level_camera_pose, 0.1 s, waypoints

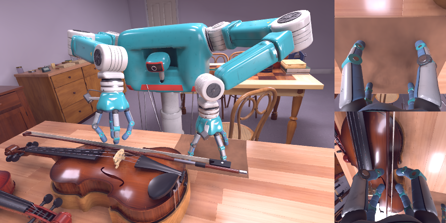R -171 269 459, -8 96 -25, 91 17 38, 39, tips 0 -27 124, 26 0 123, 0 26 123, -27 0 123. L 104 379 520, 0 100 0, -90 0 -44, 126, tips 0 73 123, 73 0 123, 0 -73 123, -74 0 123. Camera 390, -3 41 91, 100 9 0
R457567365492596475591517538039t500500500i500500500m500500500r500500500 L526595380500600500410500456126t500500500i500500500m500500500r500500500

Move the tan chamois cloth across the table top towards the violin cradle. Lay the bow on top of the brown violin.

R457565367492596475591517538039t500501500i501500499m500501500r501500500 L519595382499600500411499455126i500500501m500501500r501500500
